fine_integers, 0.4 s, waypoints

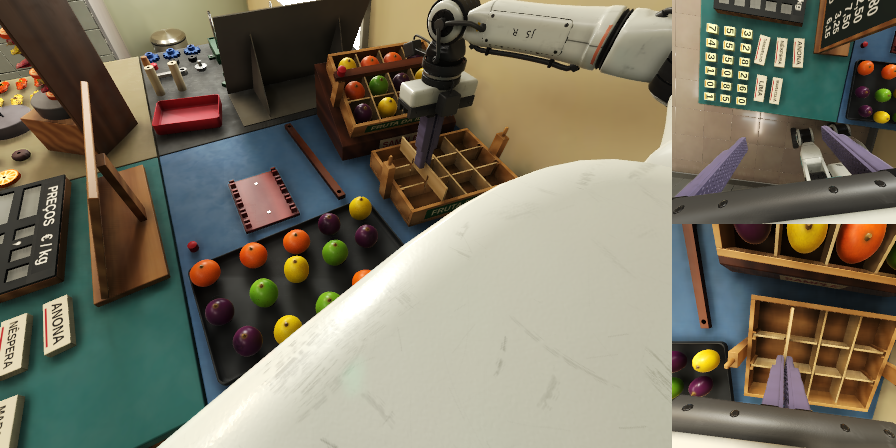R 383 -528 80, -8 3 -100, -38 -93 0, 3. L 364 248 279, 0 0 -100, 0 -100 0, 128. Base. Head -42 52. Camera 126 -50 515, 46 -41 -79, -67 -74 0
38264,-52805,7988,-30628,5984,1281,275,36389,24849,27943,31409,29,4,12800,0,0,0,-7324,9077

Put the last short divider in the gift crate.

38719,-52962,7720,-30683,6022,1206,0,36387,24864,27949,31408,29,4,12800,5,0,0,-7299,9082
